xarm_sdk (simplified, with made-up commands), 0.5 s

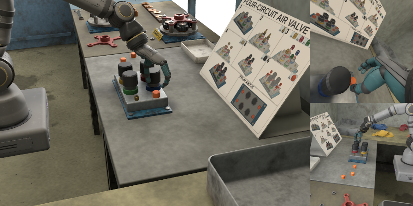R 508 -90 91, 0 0 -100, 66 -75 0, 41, tips 13 12 105, 20 66 105, 6 66 105. Base. Camera 253 -1029 562, 22 84 -49, 96 -27 -2
arm.set_servo_cartesian([508.4, -90.3, 90.6, 179.9, -0.1, 41.0])
arm.set_gripper_position(432)
arm.move_thumb(12.8, 12.3, 104.9)
arm.move_index(20.2, 65.8, 105.3)
arm.move_middle(5.6, 66.0, 105.5)
base.move(0.0, 0.0, 0.0)

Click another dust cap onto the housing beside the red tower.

arm.set_servo_cartesian([513.0, 2.5, 151.4, 180.1, 0.0, 49.1])
arm.set_gripper_position(444)
arm.move_thumb(12.9, 11.9, 104.9)
arm.move_index(20.2, 66.0, 105.3)
arm.move_middle(5.5, 66.0, 105.4)
base.move(0.0, 0.1, 0.0)
